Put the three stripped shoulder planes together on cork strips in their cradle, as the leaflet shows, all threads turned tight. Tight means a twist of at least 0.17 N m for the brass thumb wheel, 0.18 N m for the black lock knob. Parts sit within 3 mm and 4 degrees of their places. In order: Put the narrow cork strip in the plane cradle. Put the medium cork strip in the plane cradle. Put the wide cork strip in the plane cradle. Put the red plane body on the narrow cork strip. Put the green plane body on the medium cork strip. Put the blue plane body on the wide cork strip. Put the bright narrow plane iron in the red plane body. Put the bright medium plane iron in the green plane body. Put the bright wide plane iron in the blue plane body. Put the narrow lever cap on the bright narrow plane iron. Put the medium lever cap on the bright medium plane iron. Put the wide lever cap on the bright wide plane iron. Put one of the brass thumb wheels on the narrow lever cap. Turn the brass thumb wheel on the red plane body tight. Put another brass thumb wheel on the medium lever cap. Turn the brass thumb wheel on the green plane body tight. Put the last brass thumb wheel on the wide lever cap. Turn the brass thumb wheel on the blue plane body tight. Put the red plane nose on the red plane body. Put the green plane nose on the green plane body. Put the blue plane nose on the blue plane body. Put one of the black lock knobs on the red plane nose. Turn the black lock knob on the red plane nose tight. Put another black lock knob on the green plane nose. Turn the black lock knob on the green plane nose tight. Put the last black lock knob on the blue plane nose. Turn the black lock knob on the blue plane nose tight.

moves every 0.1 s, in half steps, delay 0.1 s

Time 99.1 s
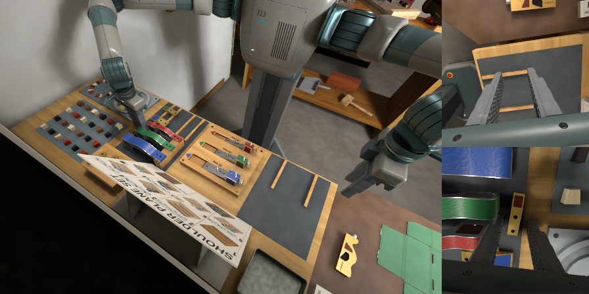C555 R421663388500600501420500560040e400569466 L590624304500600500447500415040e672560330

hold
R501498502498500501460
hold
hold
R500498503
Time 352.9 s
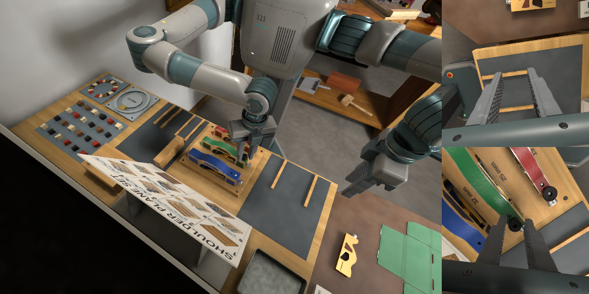C555 R525645340500600500595500531029e453575385 L591624304500600500447500415040e672561330

R500498503500358500500
R500498503500358500500
R500498503500358500500
R498498504500358500500
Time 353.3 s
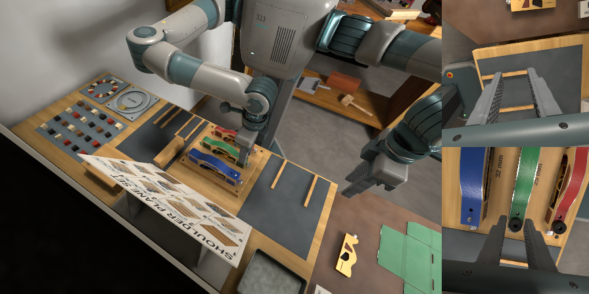C555 R525645340500600500540500592029e453575385 L591624304500600500447500415040e672561330

R498498504500358500500
R498498504500358500500
R500498503500358500500
R500498503500358500500
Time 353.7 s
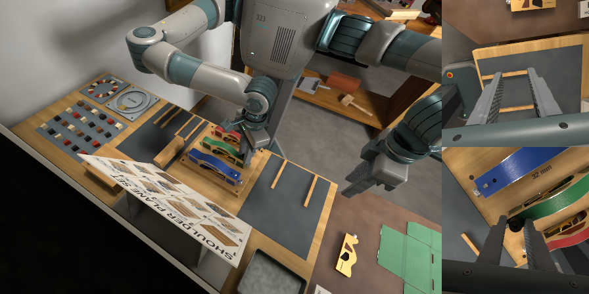C555 R525645340500600500458500591029e453575385 L591624304500600500447500415040e672561330

R500498503500358500500
R500498503500358500500
R500498503500358500500
R500498503500358500500
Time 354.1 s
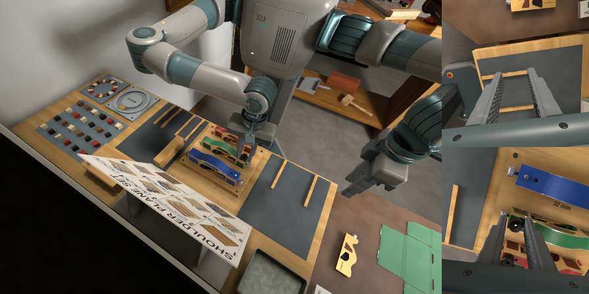C555 R525645340500600500404500528029e452576385 L591624304500600500447500415040e672561330

R500498503500366500500
R500498503500406500500
hold
R500500503498484501500
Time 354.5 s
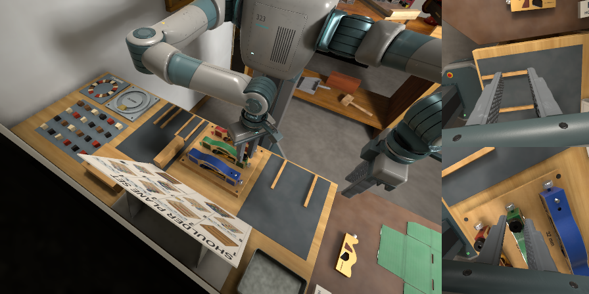C555 R525645340500600500412500453029e453576385 L591624304500600500447500415040e672561330

hold
hold
R500498503500500500471
hold
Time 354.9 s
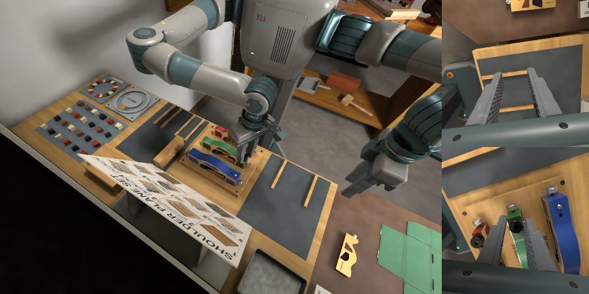C555 R525645340500600500415500447029e453576385 L591624304500600500447500415040e672561330

hold
hold
R500498503500508500500
R500498503500548500500
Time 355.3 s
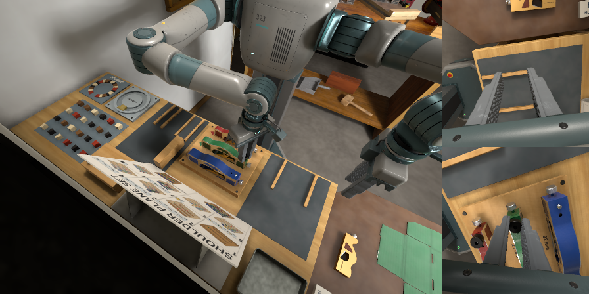C555 R525645340500600500415500447019e453576385 L591624304500600500447500415040e672561330

R500498503500592500500
R500498503500626500500
R500498503500638500500e500496500
R500498503500642500500
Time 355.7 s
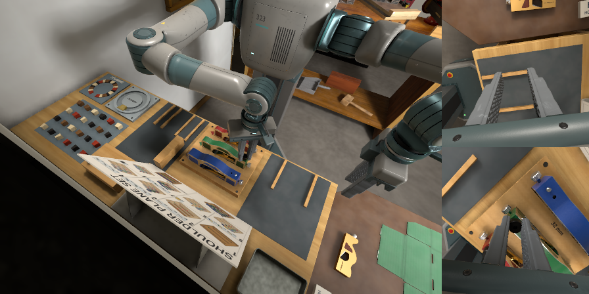C555 R525645340500600500400500498019e453576385 L590624304500600500447500415040e672561330

R500498503500642500500
R501498504500642500500
R501498504500642500500
R501498504500642500500
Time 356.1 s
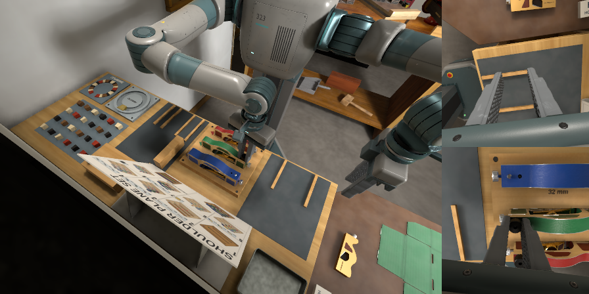C555 R525645340500600500432500573019e452575385 L590624304500600500447500415040e672561330

R503498503500642500500
R503498503500642500500
R501498502502642499500e503496497 Le496500498
R501498502502642499500
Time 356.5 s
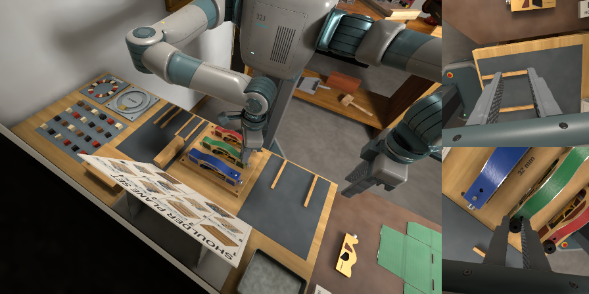C555 R525645340500600500510500600019e453575385 L590624304500600500447500415040e672561330

R501498502500642500500
R501498502500642500500
R501498502500642500500
R501498502499642498500
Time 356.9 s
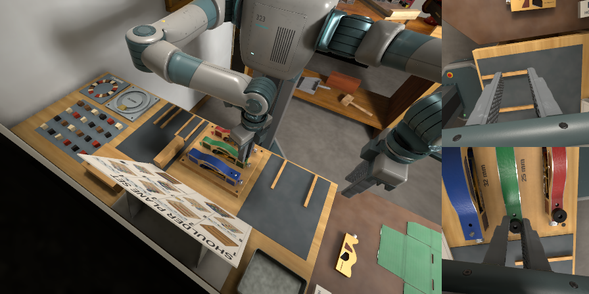C555 R525645340500600500581500559019e453574385 L591624304500600500447500415040e672561330

R501498502500642500500
R500498500500642500500
R500498500500642500500
R500498500498642501500
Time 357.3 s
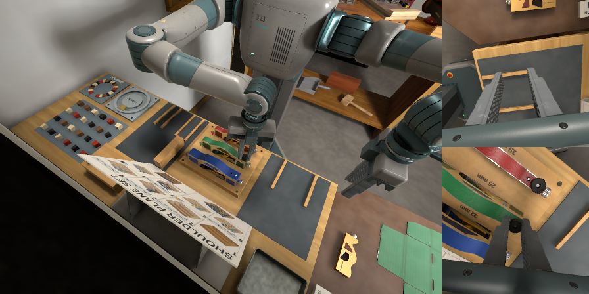C555 R525645340500600501598500479019e453574385 L591624304500600500447500415040e672561330

R500498500498642501500
R500498500498642501500
R500498500500642500500
R498498501500642500500
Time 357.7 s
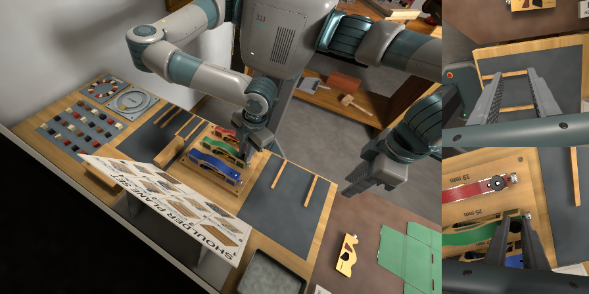C555 R525645340500600500549500413019e453574385 L591624304500600500447500415040e672561330

R498498501500634500500
R498498501498596501500
hold
hold
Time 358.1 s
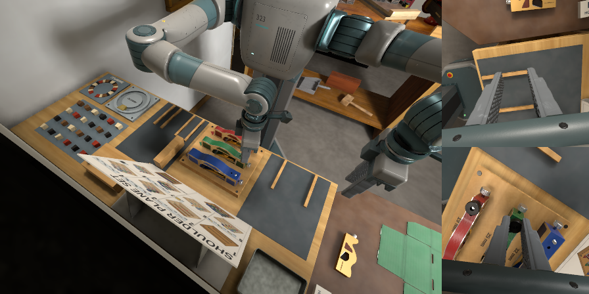C555 R525645340500600500481500402019e453574385 L591624304500600500447500415040e672561330

R498498501500504500500
hold
R500496503500500500510
hold
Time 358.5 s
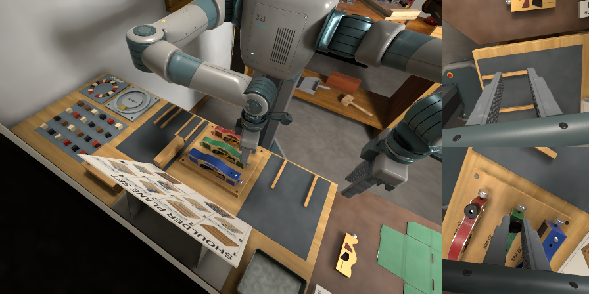C555 R525645340500600500477500403019e453574385 L591624304500600500447500415040e672561330

hold
R500498503
R500498503498492501500
R498500504500454500500
R498498504500408500500
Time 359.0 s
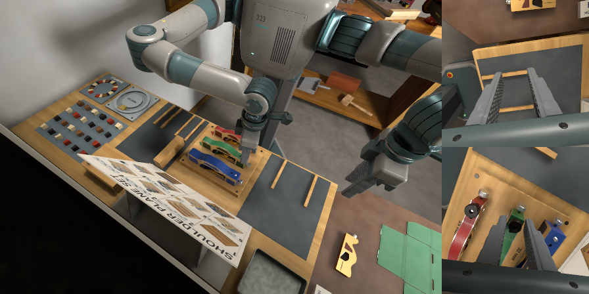C555 R525645340500600500478500402029e453574385 L591624304500600500447500415040e672561330

R498498504500374500500
R500498503499360498500
R500498503499356498500
R500498503499356498500
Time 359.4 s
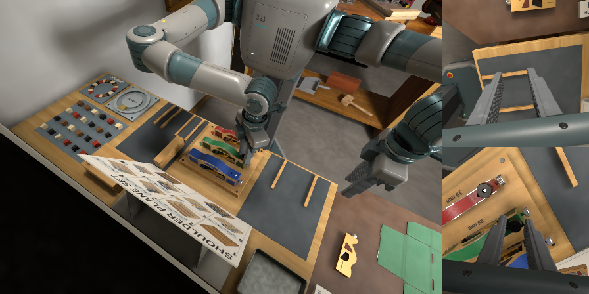C555 R525645340500600500540500408029e453575385 L591624304500600500447500415040e672561330

R500498503500356500500
R500498503498356501500
R500498503500356500500
R500498503499356498500
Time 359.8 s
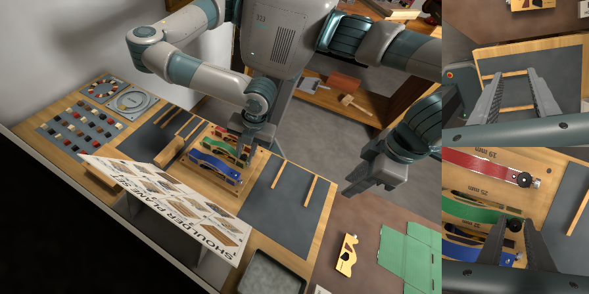C555 R525645340500600500595500470029e453575385 L591624304500600500447500415040e672561330

R500498503500356500500
R500498503499356498500
R500498503500356500500
R500498503500356500500
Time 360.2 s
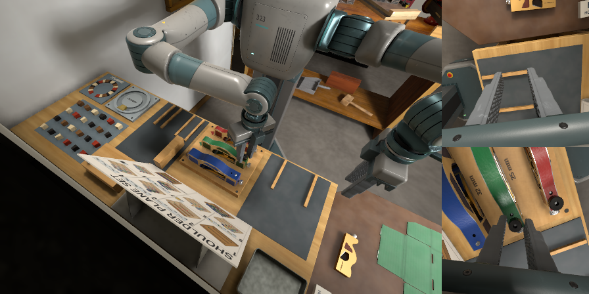C555 R525645340500600500585500553029e453575385 L591624304500600500447500415040e672561330

R500498503500356500500
R500498503500356500500e500498500
R500498503500358500500
R500498503500358500500
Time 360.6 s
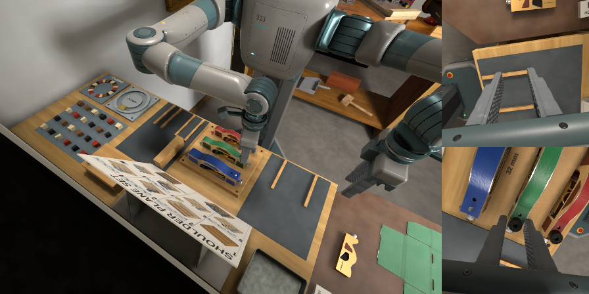C555 R525645340500600500515500599029e453576385 L591624304500600500447500415040e672561330

R500500503500356500500
R500500503500356500500
R500498503500356500500
R500498503500364500500
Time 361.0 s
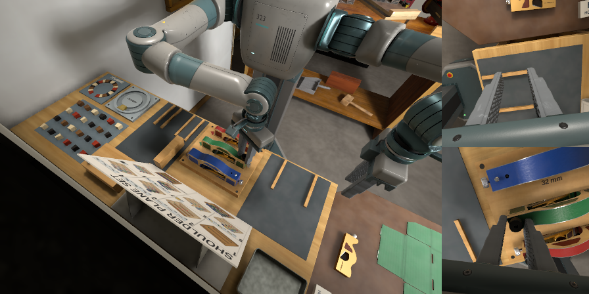C555 R525645340500600500436500577029e453575385 L591624304500600500447500415040e672561330

R500498503500404500500
R500498503500450500500
hold
hold
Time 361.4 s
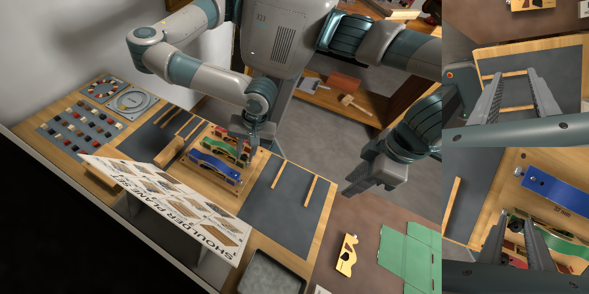C555 R525645340500600500403500524029e453575385 L591624304500600500447500415040e672561330

hold
R498498504500500500471
hold
hold
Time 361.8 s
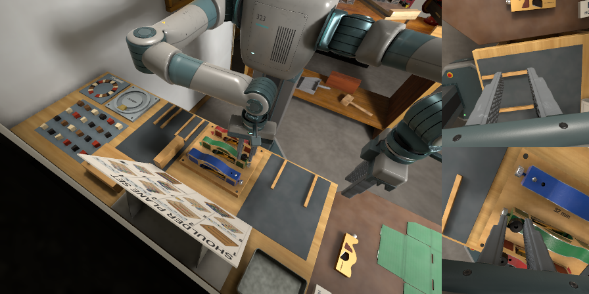C555 R525645340500600500403500523019e453575385 L591624304500600500447500415040e672561330

hold
R500498503500508500500
R500498503500546500500
R500498503500590500500
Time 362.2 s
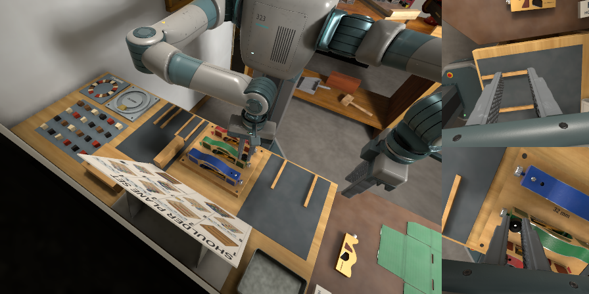C555 R525645340500600500403500525019e453575385 L591624304500600500447500415040e672561330

R501498502500624500500
R501498502500636500500
R501498502500640500500
R501498502500640500500
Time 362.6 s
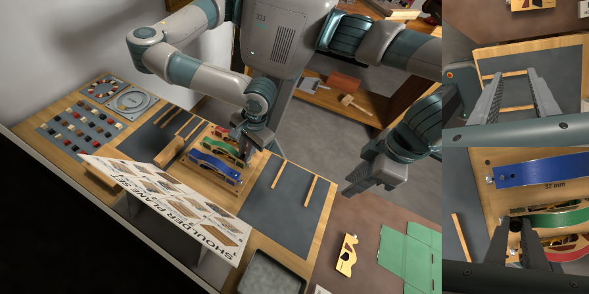C555 R525645340500600500443500582019e453576385 L590624304500600500447500415040e672561330

R500498503500640500500e502498499
R500498503500640500500
R501498502500640500500
R501498502500642500500
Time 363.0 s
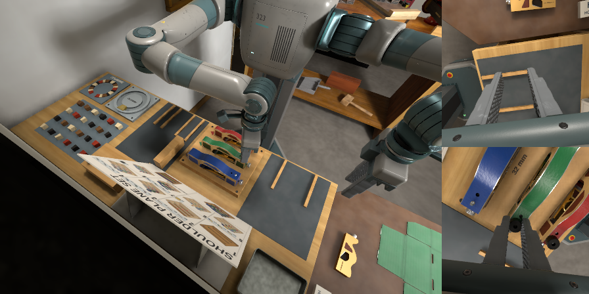C555 R525645340500600500522500597019e453575385 L591624304500600500447500415040e672561330

R501498502500642500500
R501498502500640500500
R501498502500640500500
R501498502500640500500e502494499 Le496502498
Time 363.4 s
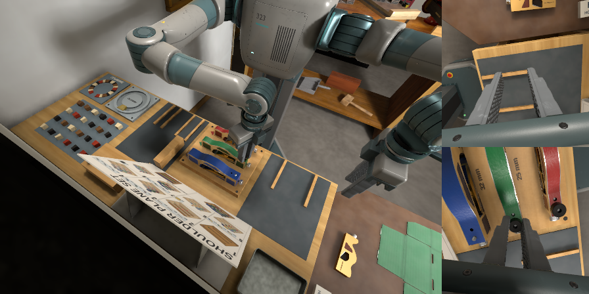C555 R525645340500600500587500549019e453575385 L590624304500600500447500415040e672560330

R501498502500640500500
R501498502500640500500
R501498502500642500500
R501498502500634500500
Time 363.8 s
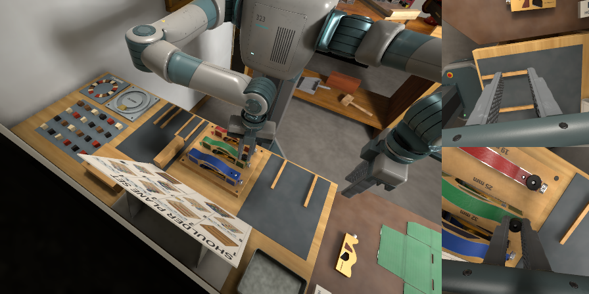C555 R525645340500600500595500468019e453574385 L591624304500600500447500415040e672561330

R500498503500596500500
R501498504500550500500
R501498502
hold
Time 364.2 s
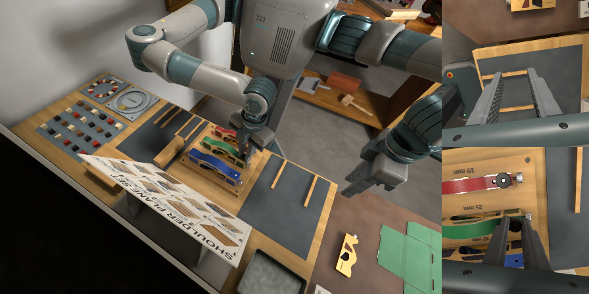C555 R525645340500600500567500425020e453574385 L591624304500600500447500415040e672561330

hold
R501498502498500501514
hold
hold
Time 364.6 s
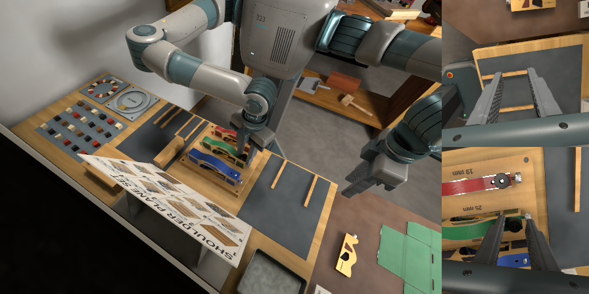C555 R525645340500600500566500425034e453574385 L591624304500600500447500415040e672561330

hold
R497496503
R497484503
R495470504499498498500
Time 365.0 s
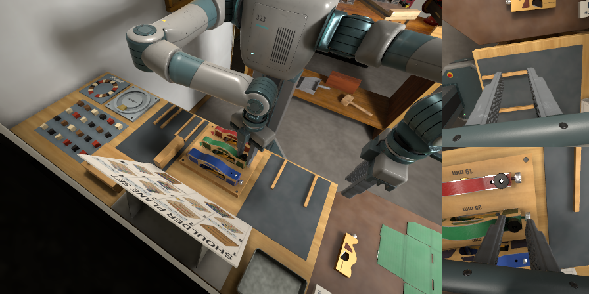C555 R525645340499600500566500425034e453574385 L591624304500600500447500415040e672561330

R476456509499486498500
R449452517500468500500
R414458525500444500500
R387468530500428500500
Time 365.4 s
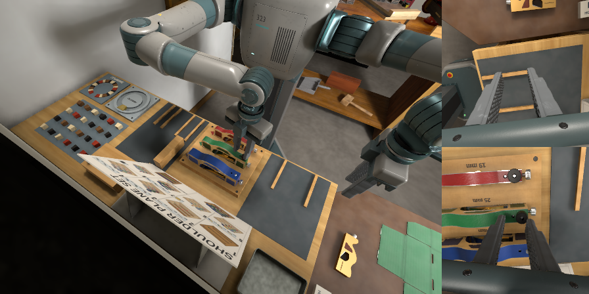C555 R520638341500600499574500433034e450571387 L591624304500600500447500415040e672561330

R371482536502416499500
R365488538500414500500
R365494538501412502500
R365496538501412502500
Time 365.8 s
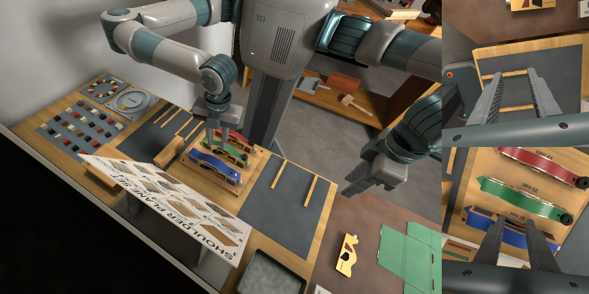C555 R498635346500600499597499475034e434570399 L590624304500600500447500415040e672561330

R366500537501410502500
R365502538500410500500
R363502536500410500500
R362502535500410500500
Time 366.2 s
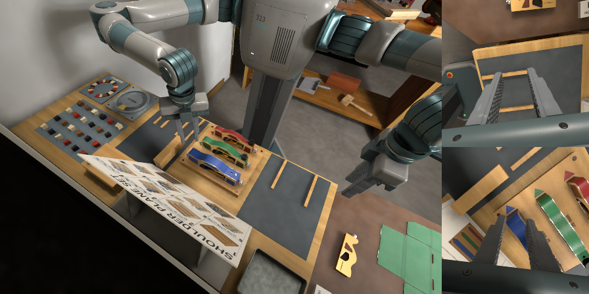C555 R475635352500600500596500528034e420571414 L591624304500600500447500415040e672561330

R364502531500410500500
R363504527498410501500e459502579
R362504522500408503500e467500570
R361504518500408503500
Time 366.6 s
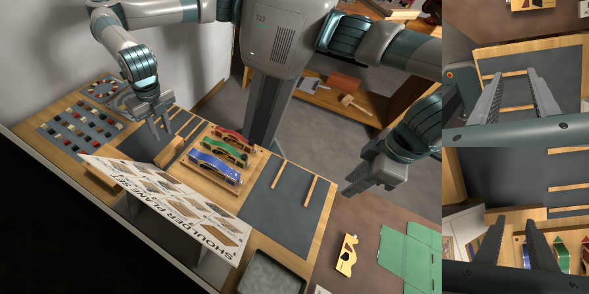C555 R451636356501600500568500573034e411573430 L591624304500600500447500415040e672561330

R362504509501408502500
R361506502500408500500
R362508488498408501500
R366508474498408501500
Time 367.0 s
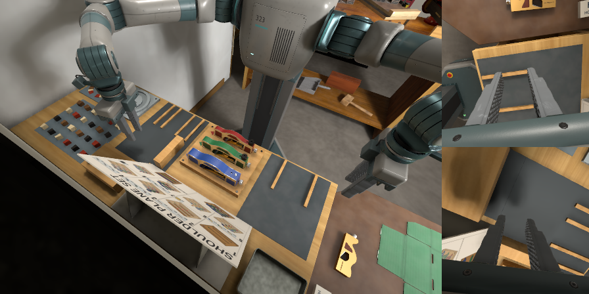C555 R427637357501600500520500598034e407574439 L590624304500600500447500415040e672561330

R374508452498412501500
R385508435500418503500
R400512430500430503500
R415514433498440504500
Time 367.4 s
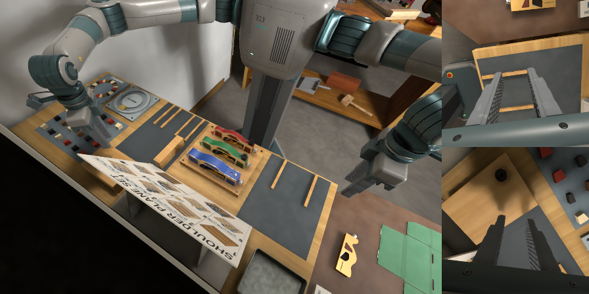C555 R406639348502600501470500595034e408575435 L590624304500600500447500415040e672561330

R435516448498454504500
R452518459497464503500
R471518475497478503500
R483516486498488501500
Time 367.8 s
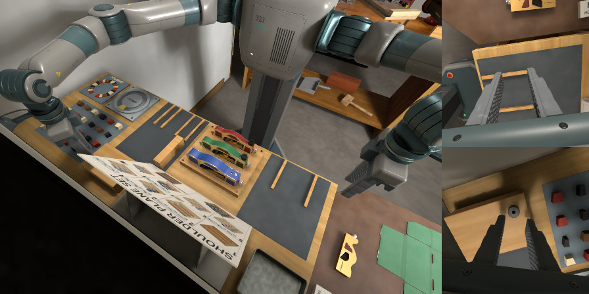C555 R395642339501600500445500584034e414576423 L590624304500600500447500415040e672561330

R495510494500494503500
hold
hold
hold
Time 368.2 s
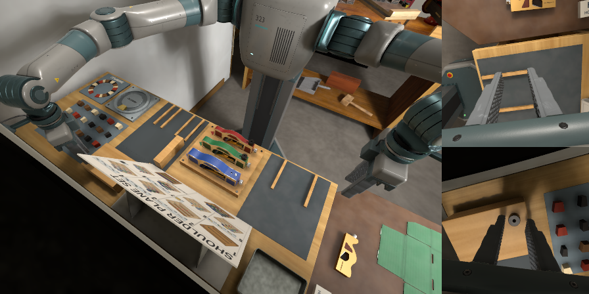C555 R393644338500600500442500581034e416577420 L590624304500600500447500415040e672561330

R500498503
R500500503
R501506502
R502514499
R502522499
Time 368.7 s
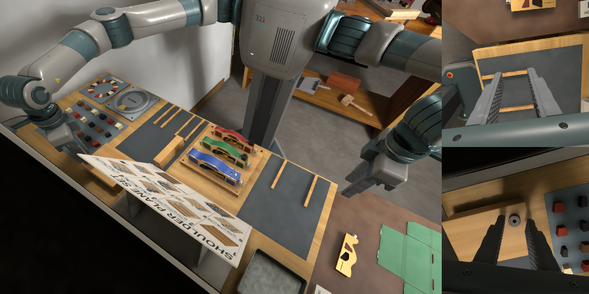C555 R393645338500600500442500582034e416578420 L590624304500600500447500415040e672561330

R501526502
R500524503
R501518504
R500510503
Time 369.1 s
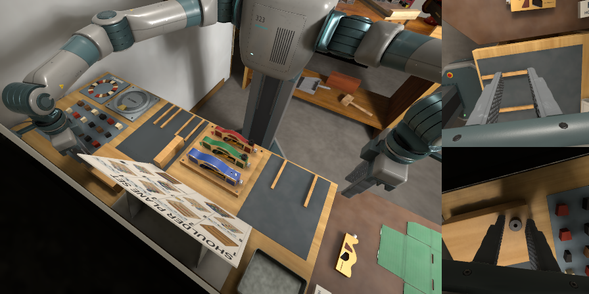C555 R393649337500600500442500581034e416580420 L590624304500600500447500415040e672561330

hold
hold
hold
R503498503500500500466
hold
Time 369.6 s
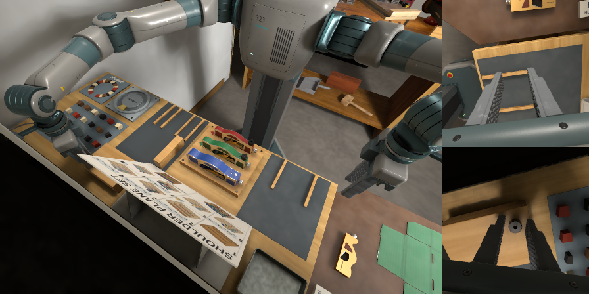C555 R393650337500600500442500582034e416581420 L590624304500600500447500415040e672561330

hold
R500498503
R501496504
R506486508
R514476514
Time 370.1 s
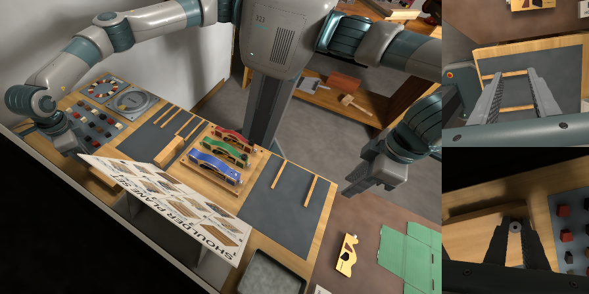C555 R394650337500600500442500581019e416581420 L590624304500600500447500415040e672561330

R532468528
R549468545
R571470563499500498500
R589474574e462486576
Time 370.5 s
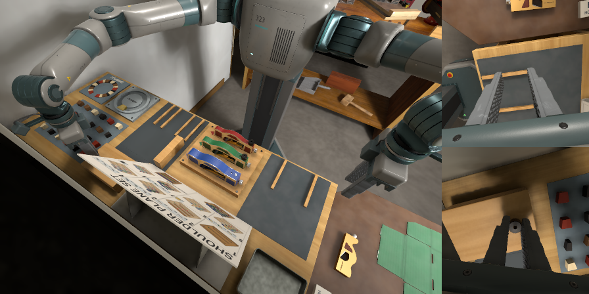C555 R399645342499600500442499582019e413578425 L590624304500600500447500415040e672561330

R604478574500494497500
R615482565500488497500
R623486543503478497500
R629488522503470497500
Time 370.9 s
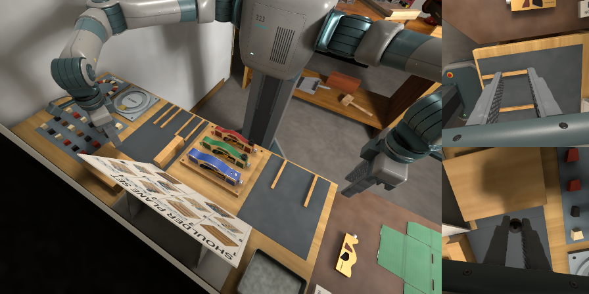C555 R417642354499600499439500579019e407576438 L590624304500600500447500415040e672561330

R630488503503462497500
R633490490502456499500
R633490477500450497500
R629490470499448498500
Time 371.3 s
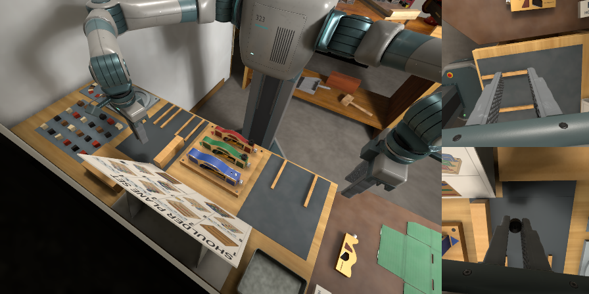C555 R439640354499600500423499563019e408576435 L590624304500600500447500415040e672561330

R627490464499446498500
R624492458500446500500
R623492454500446500500e558490407
R622492452500444500500
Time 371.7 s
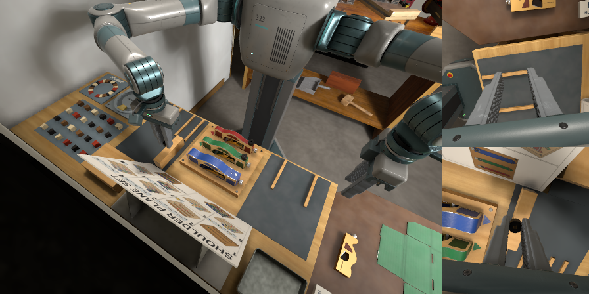C555 R461639348500600500406500535019e415575422 L590624304500600500447500415040e672561330

R621492451499444498500
R619492449499444498500
R619494449499444498500
R619494449499442498500
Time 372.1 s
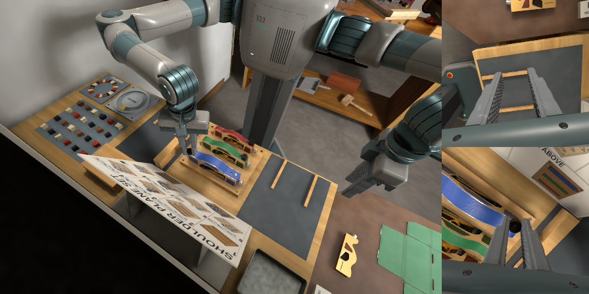C555 R481638339500600500400500503019e426574407 L591624304500600500447500415040e672561330

R621496448499442498500
R618498448499444498500
R608500454497450500500
R594502460497456500500
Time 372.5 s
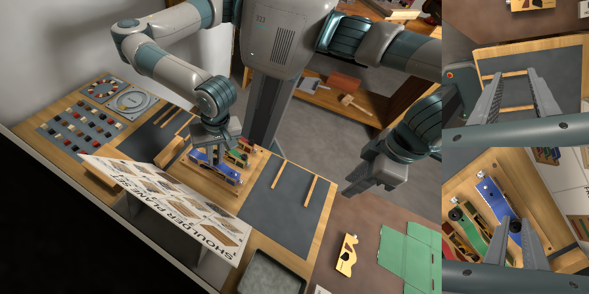C555 R502638330500600501405501469019e441574393 L591624304500600500447500415040e672561330

R574504469497464500500
R557506478500472500500
R537508485500482500500
R522508492500490500500
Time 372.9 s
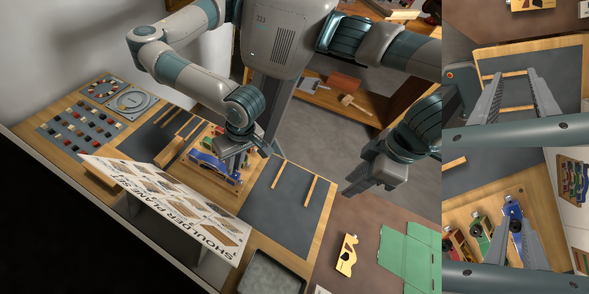C555 R515639324500600501414500450019e453574385 L591624304500600500447500415040e672561330

R510506497497496500500
hold
hold
hold
